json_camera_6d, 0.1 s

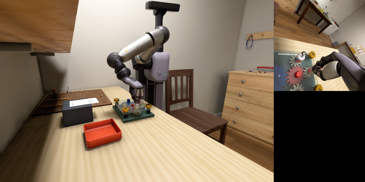R -3 44 567, 0 97 25, 90 11 -42, 0, tips 13 35 103, 19 43 104, 5 43 103, -9 36 47. Base. Camera 1043, 0 -97 -25
{"arm": {"position": [-0.003, 0.044, 0.567], "rotation": [0.437, -0.225, 0.871, 0.900, 0.107, -0.423], "gripper": 0.000, "thumb": [0.013, 0.035, 0.103], "index": [0.019, 0.043, 0.104], "middle": [0.005, 0.043, 0.103], "ring": [-0.009, 0.036, 0.047]}, "base": [0.000, 0.000, 0.000]}

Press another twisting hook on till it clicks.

{"arm": {"position": [-0.003, 0.039, 0.566], "rotation": [0.437, -0.227, 0.871, 0.900, 0.109, -0.423], "gripper": 0.000, "thumb": [0.014, 0.036, 0.103], "index": [0.019, 0.045, 0.105], "middle": [0.005, 0.046, 0.104], "ring": [-0.009, 0.036, 0.049]}, "base": [0.000, 0.000, 0.000]}
